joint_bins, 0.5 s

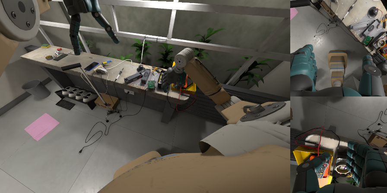R joints 15 46 111 42 -107 -42, 489 -431 121, 21 -10 -97, 49 87 2, 56, tips 0 -43 180, 43 39 183, 14 39 183, -14 39 183, -43 39 183. L joints 113 1 4 23 -108 115, 661 -33 434, 1 0 -100, 0 -100 0, 156, tips 0 97 180, 43 -93 183, 14 -93 183, -14 -93 183, -43 -93 183. Torso joints 462. Camera 101 -37 634, 57 -26 -78, -42 -91 0

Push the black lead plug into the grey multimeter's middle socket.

138 116 97 127 122 99 73 128 133 128 128 123 128 128 123 128 128 123 128 128 123 128 128 128 129 128 128 128 255 128 128 128 128 128 128 128 128 128 128 128 128 128 128 128 128
